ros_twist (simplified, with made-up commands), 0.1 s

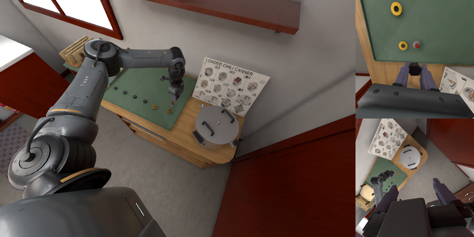R 450 -13 745, 16 11 -98, -31 -94 -15, 94. L 532 410 147, 0 0 -100, 98 21 0, 30. Base. Head 47 63. Camera 203 46 789, 31 33 -89, 73 -68 0

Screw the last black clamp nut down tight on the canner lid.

right_twist: {linear: {x: 0.000, y: 0.000, z: 0.000}, angular: {x: 0.00, y: 0.00, z: 0.00}}
right_gripper: {position: 0.094}
left_twist: {linear: {x: 0.078, y: -0.184, z: 0.089}, angular: {x: 0.01, y: -0.01, z: 1.84}}
left_gripper: {position: 0.000}
cmd_vel: {linear: {x: 0.000, y: 0.000}, angular: {z: 0.00}}
head: {pan: 0.00, tilt: 0.00}
